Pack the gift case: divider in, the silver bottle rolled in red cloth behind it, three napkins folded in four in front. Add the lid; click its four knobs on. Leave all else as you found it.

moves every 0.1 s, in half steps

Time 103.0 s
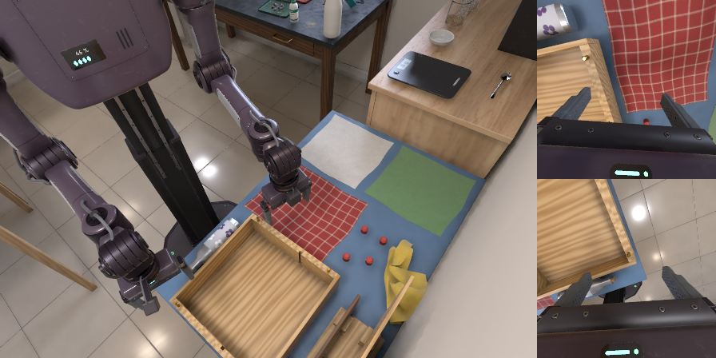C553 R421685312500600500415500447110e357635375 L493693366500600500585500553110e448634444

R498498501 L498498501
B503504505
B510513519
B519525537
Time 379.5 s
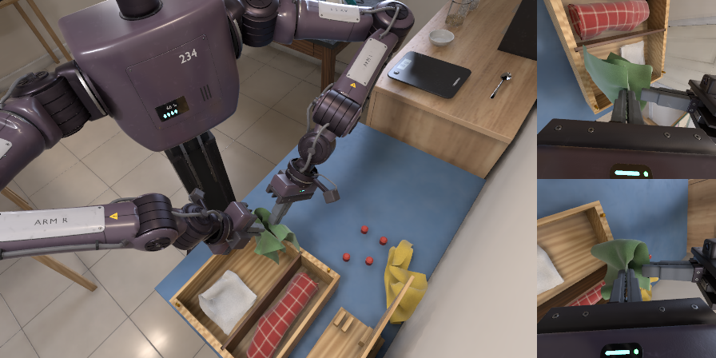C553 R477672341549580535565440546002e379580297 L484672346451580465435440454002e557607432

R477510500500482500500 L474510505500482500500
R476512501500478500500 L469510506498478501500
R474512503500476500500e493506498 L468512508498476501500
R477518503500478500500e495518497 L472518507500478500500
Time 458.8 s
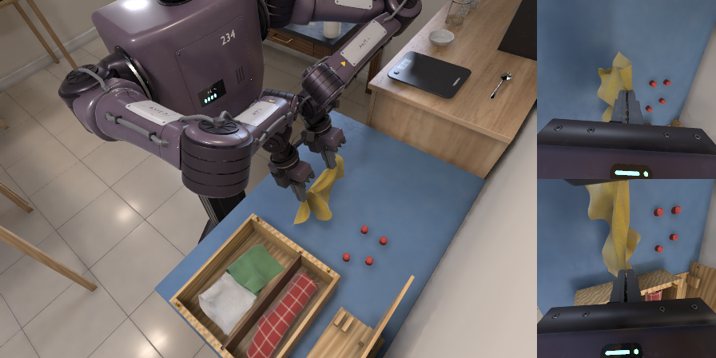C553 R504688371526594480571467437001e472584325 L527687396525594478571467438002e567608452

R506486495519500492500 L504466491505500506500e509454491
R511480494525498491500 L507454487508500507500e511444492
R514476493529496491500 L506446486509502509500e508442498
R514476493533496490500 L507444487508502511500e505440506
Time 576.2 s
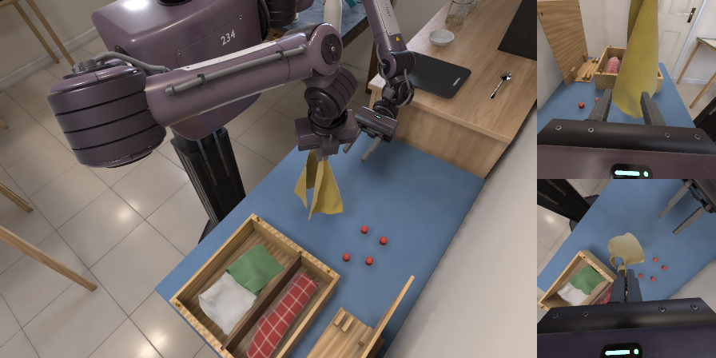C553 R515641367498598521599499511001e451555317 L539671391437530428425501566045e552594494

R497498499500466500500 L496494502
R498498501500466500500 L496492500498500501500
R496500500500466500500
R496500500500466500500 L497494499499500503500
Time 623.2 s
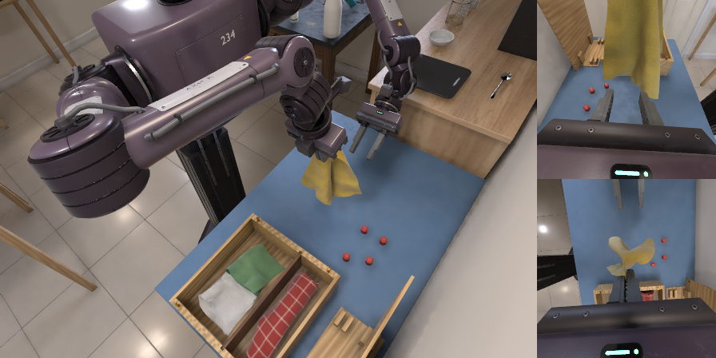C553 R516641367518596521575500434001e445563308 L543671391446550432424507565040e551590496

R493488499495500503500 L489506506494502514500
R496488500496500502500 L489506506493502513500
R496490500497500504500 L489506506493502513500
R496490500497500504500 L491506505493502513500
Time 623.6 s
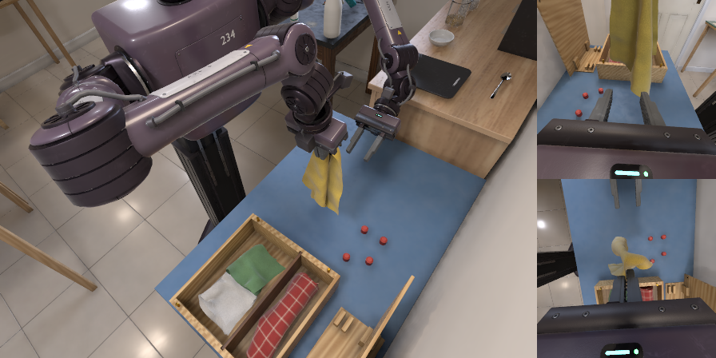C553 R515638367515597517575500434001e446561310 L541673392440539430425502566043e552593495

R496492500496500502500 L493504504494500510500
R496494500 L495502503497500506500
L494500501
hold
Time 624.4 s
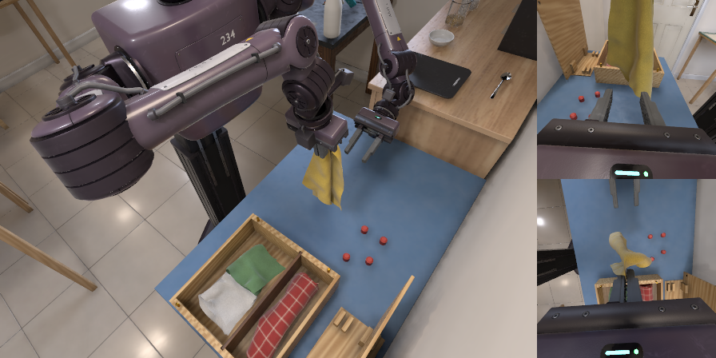C553 R515637367514598516575500434001e446560311 L540674393438534430425500566043e552595494

hold
hold
hold
hold
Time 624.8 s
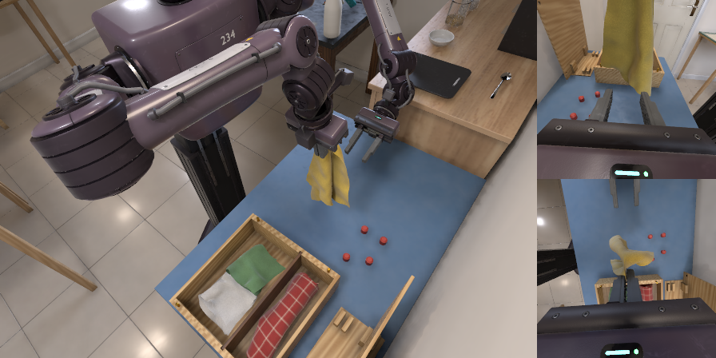C553 R515637367514598516575500434001e446560311 L540674393438534430425500566043e552595494

R496498500
hold
hold
hold
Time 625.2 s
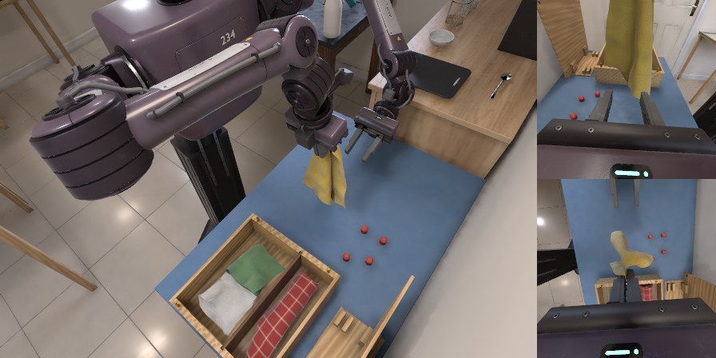C553 R515637367514598516575500434001e446560311 L540674393438534430425500566043e552595494

hold
hold
hold
hold
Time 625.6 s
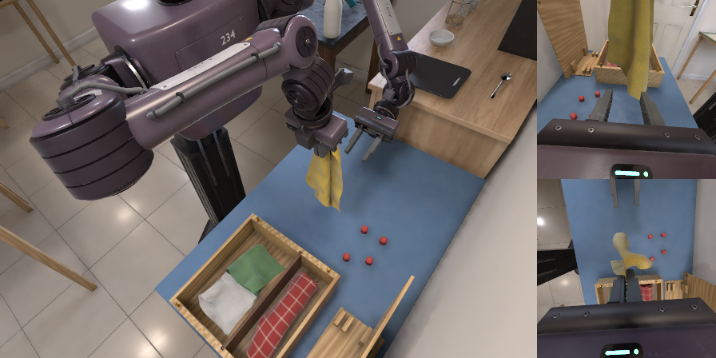C553 R515637367514598516575500434001e446560311 L540674393438534430425500566043e552595494

hold
hold
hold
hold
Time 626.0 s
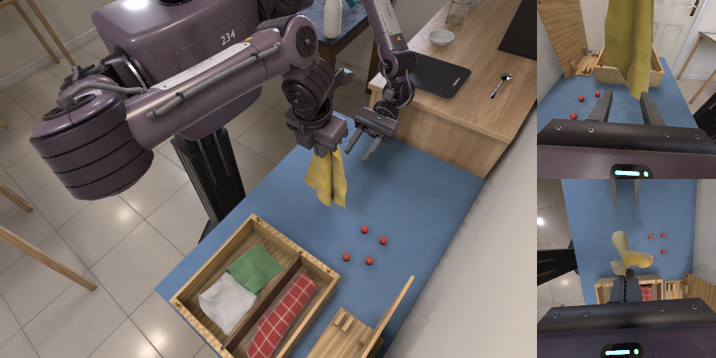C553 R515637367514598516575500434001e446560311 L540674393438534430425500566043e552595494

hold
hold
hold
hold
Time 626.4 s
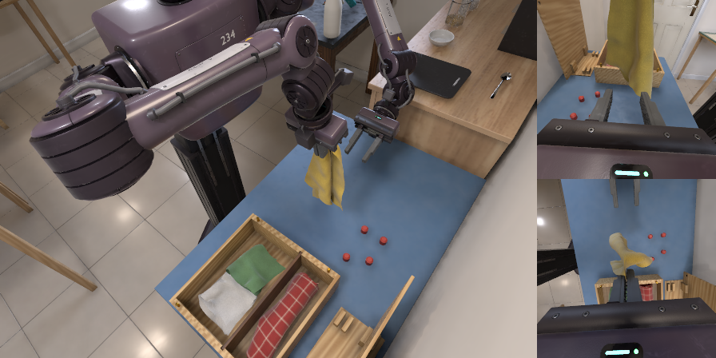C553 R515637367514598516575500434001e446560311 L540674393438534430425500566043e552595494

hold
hold
hold
hold
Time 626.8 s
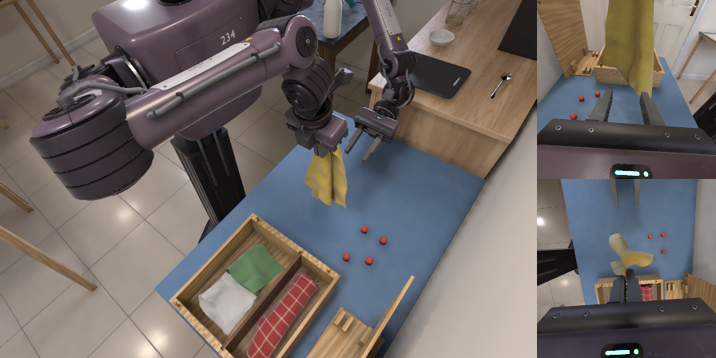C553 R515637367514598516575500434001e446560311 L540674393438534430425500566043e552595494

hold
hold
hold
hold
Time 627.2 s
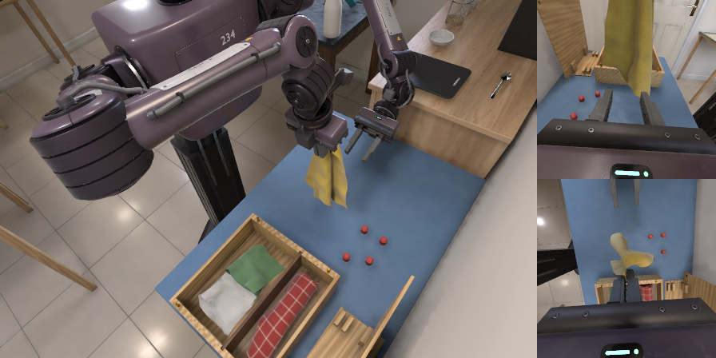C553 R515637367514598516575500434001e446560311 L540674393438534430425500566043e552595494

hold
hold
hold
hold
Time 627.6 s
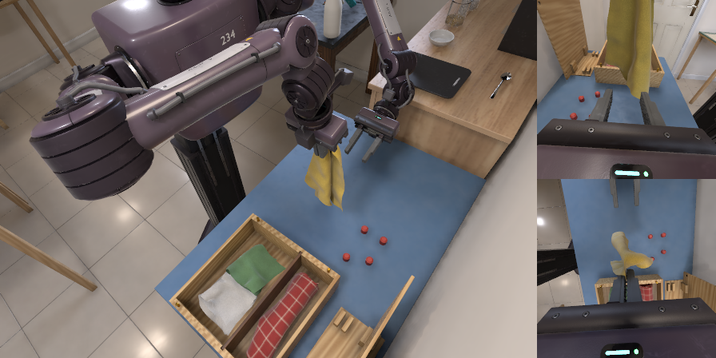C553 R515637367514598516575500434001e446560311 L540674393438534430425500566043e552595494

hold
hold
hold
hold
hold
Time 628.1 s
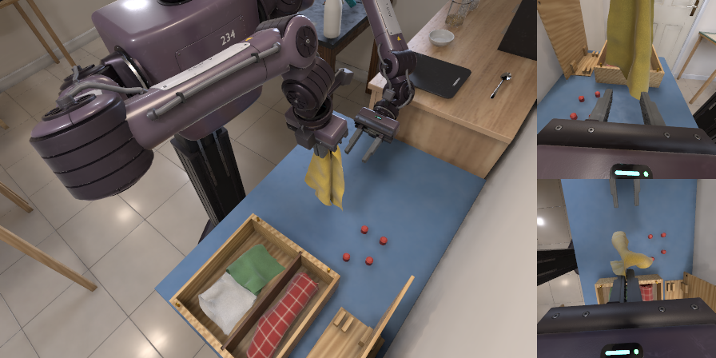C553 R515637367514598516575500434001e446560311 L540674393438534430425500566043e552595494

hold
hold
hold
hold
hold
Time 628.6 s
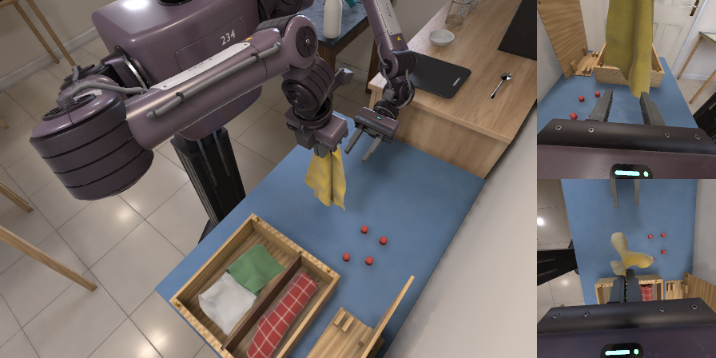C553 R515637367514598516575500434001e446560311 L540674393438534430425500566043e552595494

hold
hold
hold
hold
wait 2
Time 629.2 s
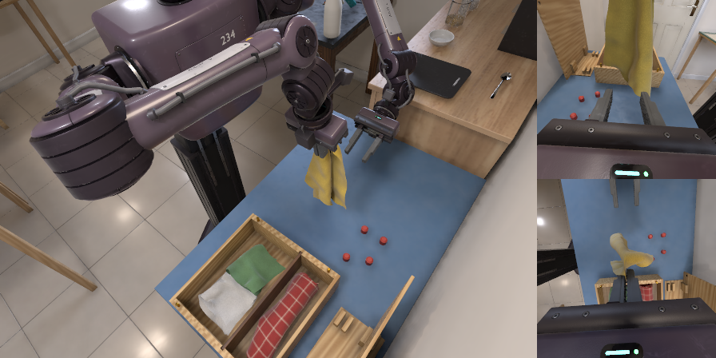C553 R515637367514598516575500434001e446560311 L540674393438534430425500566043e552595494

R496500500500496500500e500494504
R497500499500490500500
R497498499500482500500 L495500498
R497498499500474500500
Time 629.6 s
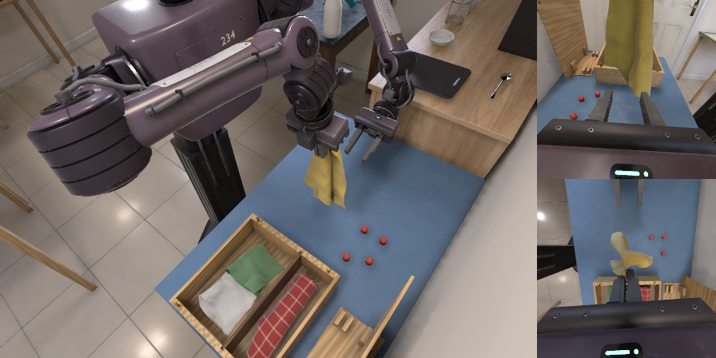C553 R515637367513598517580500440001e446559311 L540674393438534429425500566043e552595494

R497500499500470500500 L492500497
R497498499500470500500 L492500497
R497498499500468500500 L493502499
R496498500500468500500 L495502498498500501500
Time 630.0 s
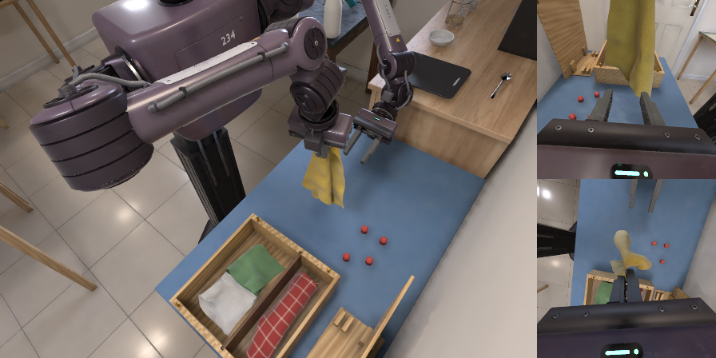C553 R515637367508598519592500461001e447558312 L539675392438534430425500566043e552595494

R497500499499468498500 L494500497
R497500499500468500500 L492500497
R497498499500470500500 L493500499
R497498499500470500500e506486512 L493500499500500500497
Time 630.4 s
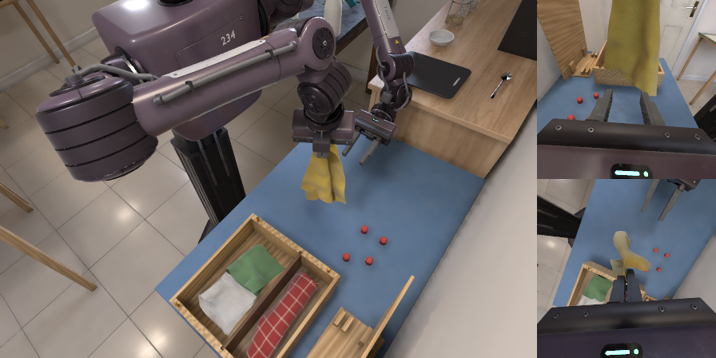C553 R515637366503598520599500484001e448556314 L539675392438533429425500566043e552596494

R497498499500468500500 L492500497
R497498499502468499500 L492502497
R496500497500468500500
R496500497499468498500 L495500498498500501500
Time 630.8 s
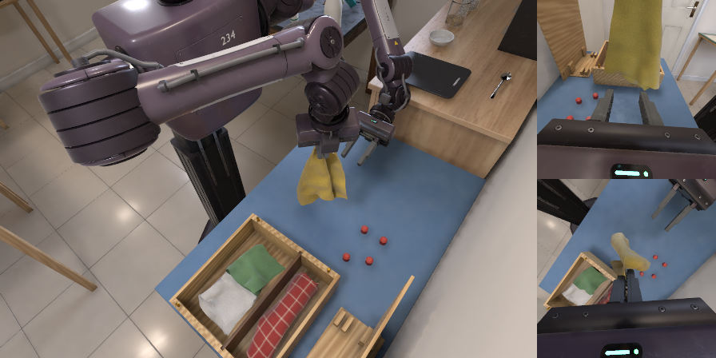C553 R515637366498598521600500509001e450554317 L538676391437533429425500566040e553597494

R497498499499468498500 L494500497
R497498499500468500500 L492500497
R496498497500470500500 L493500499
R498498496500470500500 L493500499500500500497
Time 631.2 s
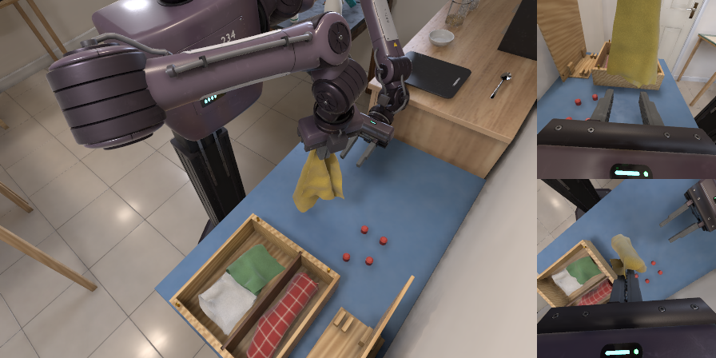C553 R515637366493598519594500533001e452551320 L537676391437532429425500566040e553597493

R496500497500468500500 L494500497
R497498499500468500500 L494500497
R496498497500468500500e511482526 L495500498
R496500497500470500500 L493500499498500501500
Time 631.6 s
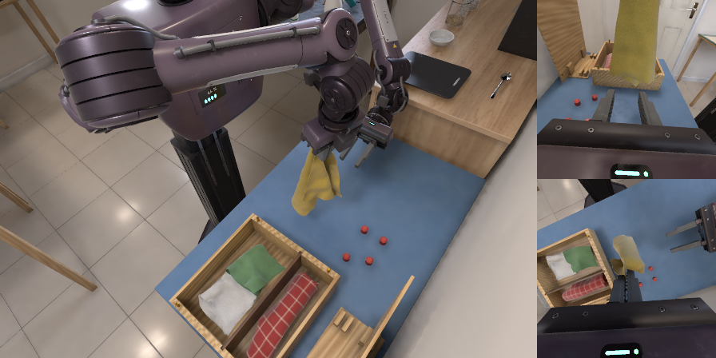C553 R516637365489598518585500553001e454548325 L536676390437532429425500566037e553598493

R499498498499470498500 L492502497
R499498498500472500500
R496500497500480500500 L495500498
R497500499500488500500
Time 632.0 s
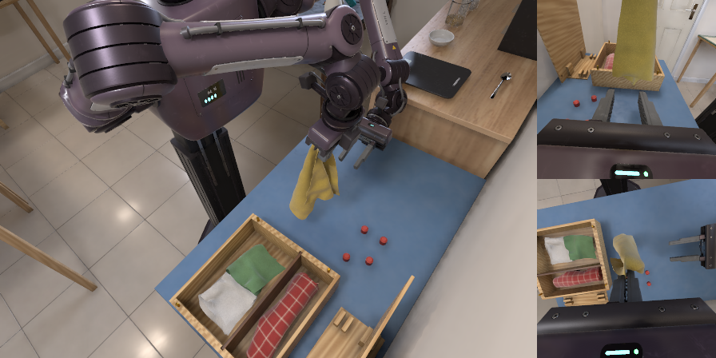C553 R516637365485598514570500571001e456546329 L535677390437531429425500566037e553598493

hold
R496498500
hold
hold
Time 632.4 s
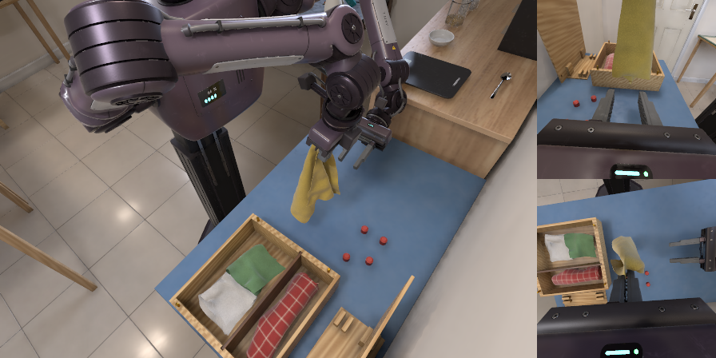C553 R516637365485598514569500572001e456546329 L535677390437531429425500566037e553599493

R497498499502498499500
hold
hold
hold
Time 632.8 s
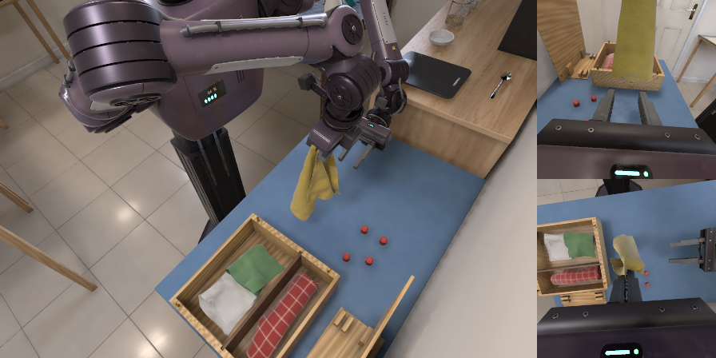C553 R516637364485598515568500573001e456546329 L535677390437531429425500566037e553598493

hold
hold
hold
hold
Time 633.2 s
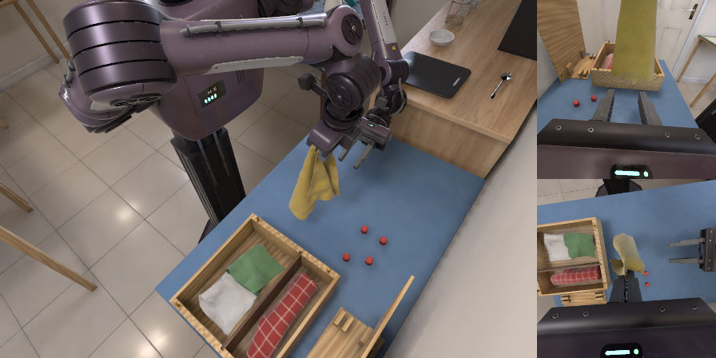C553 R516637364485598515568500573001e456546329 L535677390437531429425500566037e553598493

hold
hold
hold
hold
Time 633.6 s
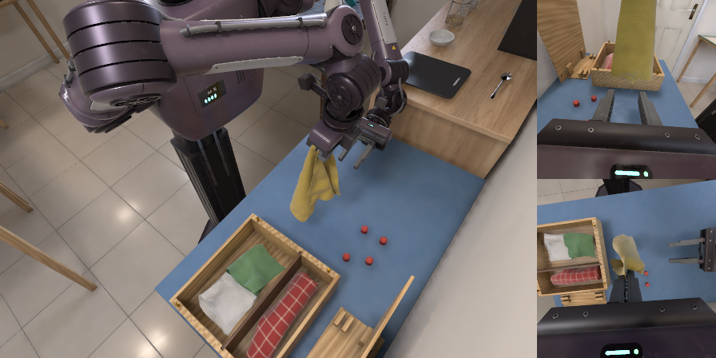C553 R516637364485598515568500573001e456546329 L535677390437531429425500566037e553598493

hold
hold
hold
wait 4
R496500502
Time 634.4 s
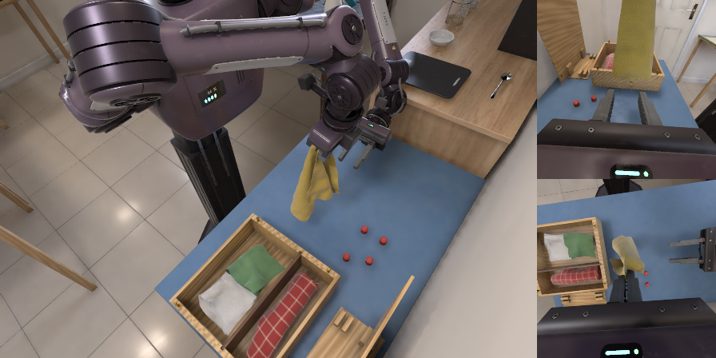C553 R516637364485598515568500573001e456546329 L535677390437531429425500566037e553598493

Re508514494
Re511524487
Re511520490
R496498500500496500500
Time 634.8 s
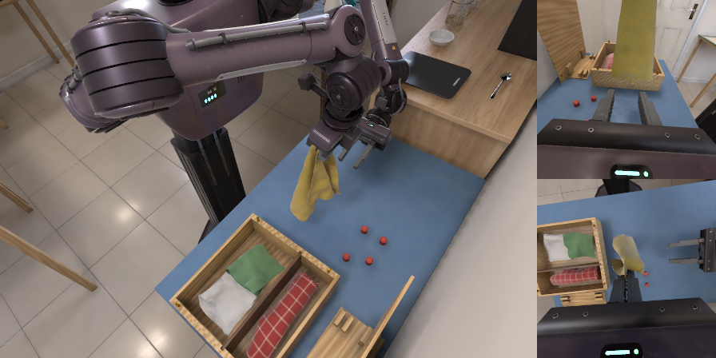C553 R516637365485598515568500573001e457549326 L535677390437531429425500566037e553598493

R496498500499490498500
R496498502497484499500
R498498501498480501500
R498500501500476500500
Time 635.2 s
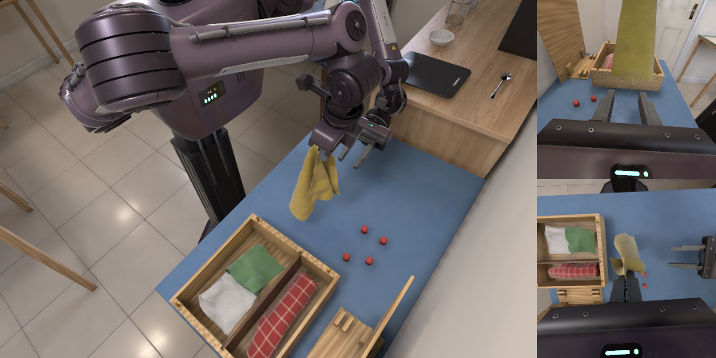C553 R516637365484598512562500579001e458548329 L535677390437531429425500566037e553598493

R498500501502476499500
R497498499500476500500
R497498499500476500500
R498498501500476500500
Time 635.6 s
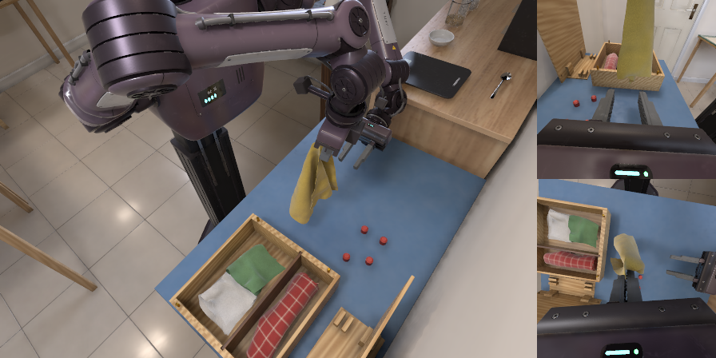C553 R516637365481598509544500590001e459546332 L535677389437531429425500566037e553598493

R498500501500476500500
R498500501500476500500
R497498499500478500500
R498498501499476498500
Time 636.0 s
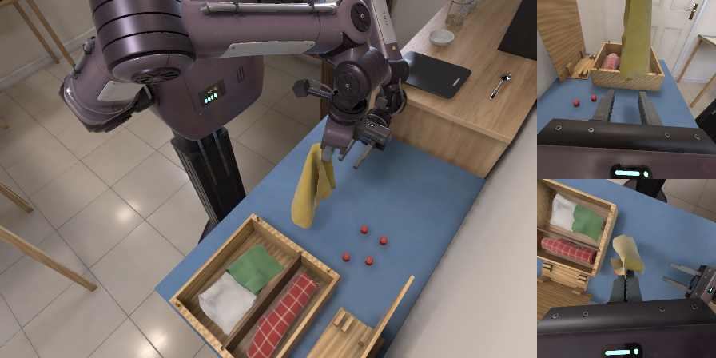C553 R517637365480598505527500596001e461544336 L535677390437531429425500566037e553598493

R498498501499476498500
R497498499500476500500
R498500501500476500500e509502513
R500500500500476500500
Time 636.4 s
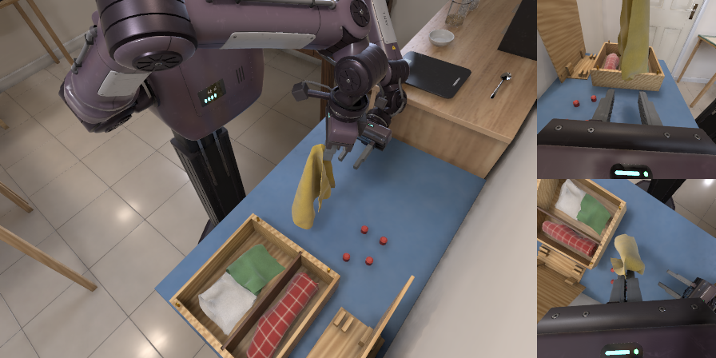C553 R517637365480598501508500600001e461543340 L535677390437531429425500566037e553598493

R499498498500478500500
R498498501500478500500
R498498501500476500500
R498498501500476500500
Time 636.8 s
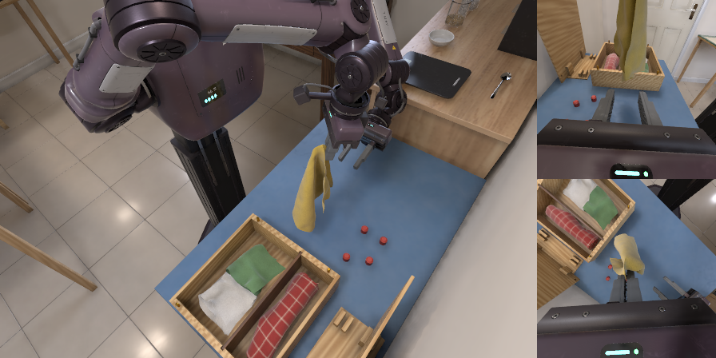C553 R518637365479598498490500599001e462541343 L535677390437531429425500566037e553598493

R498500501502476499500
R500500500502476499500
R499498498500476500500
R498498501499476498500
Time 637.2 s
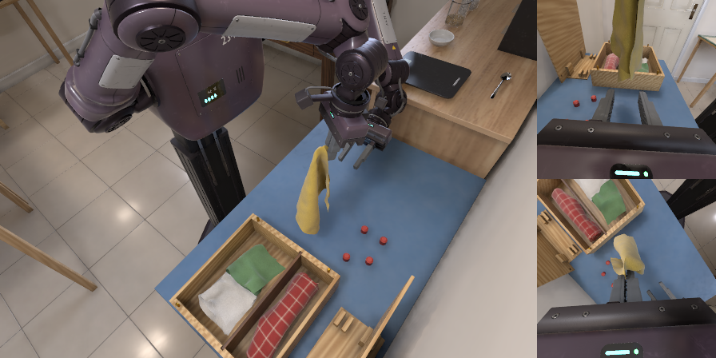C553 R518637365480598494472500596001e462540346 L535677390437531429425500566037e553598493

R498498501499476498500
R498500501500476500500e507504510
R498500501500478500500
R500500500500478500500e509506504
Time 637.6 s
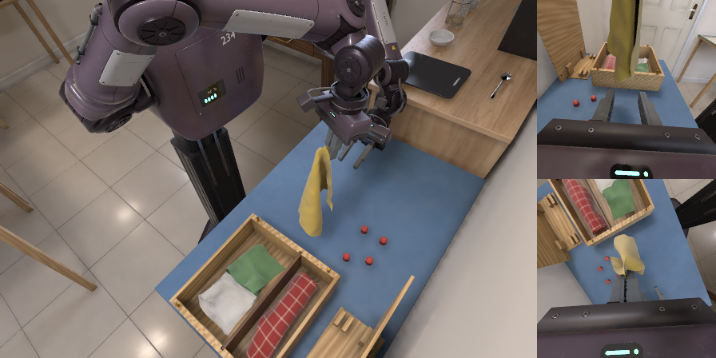C553 R519637365482598491455500589001e462539348 L535677390437531429425500566037e553599493

R500498500500480500500e509508500
R498498501500486500500
R497498499500492500500e506508499
R496498500500496500500
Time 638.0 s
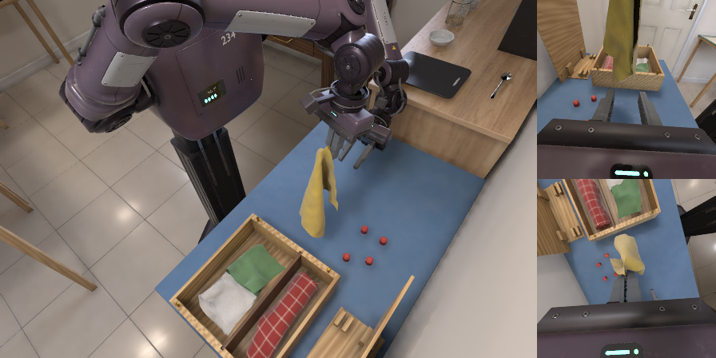C553 R519637365483598489445500584001e463540347 L535677389437531429425500566037e553599493

hold
hold
hold
hold
hold
